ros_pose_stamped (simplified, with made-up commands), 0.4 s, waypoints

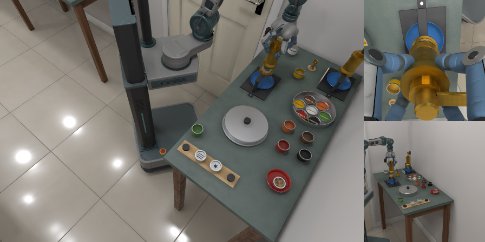R 471 -190 223, 0 0 -100, 21 98 0, 45, tips 0 -32 155, 32 0 156, 0 32 156, -32 0 156. Base. Camera -151 -918 959, 14 52 -84, 97 -24 2
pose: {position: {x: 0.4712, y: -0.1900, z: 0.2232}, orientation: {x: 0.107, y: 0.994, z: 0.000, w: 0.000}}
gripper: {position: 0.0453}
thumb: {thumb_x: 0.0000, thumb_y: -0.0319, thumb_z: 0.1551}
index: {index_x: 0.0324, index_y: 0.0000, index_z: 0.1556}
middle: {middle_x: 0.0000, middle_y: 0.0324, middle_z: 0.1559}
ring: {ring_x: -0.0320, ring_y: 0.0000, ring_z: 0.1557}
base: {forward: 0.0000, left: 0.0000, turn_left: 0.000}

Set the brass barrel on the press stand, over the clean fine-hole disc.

pose: {position: {x: 0.4701, y: -0.1888, z: 0.2034}, orientation: {x: 0.107, y: 0.994, z: 0.000, w: 0.000}}
gripper: {position: 0.0306}
thumb: {thumb_x: 0.0000, thumb_y: 0.0041, thumb_z: 0.1340}
index: {index_x: -0.0201, index_y: 0.0000, index_z: 0.1134}
middle: {middle_x: 0.0000, middle_y: -0.0203, middle_z: 0.1126}
ring: {ring_x: 0.0206, ring_y: 0.0000, ring_z: 0.1135}
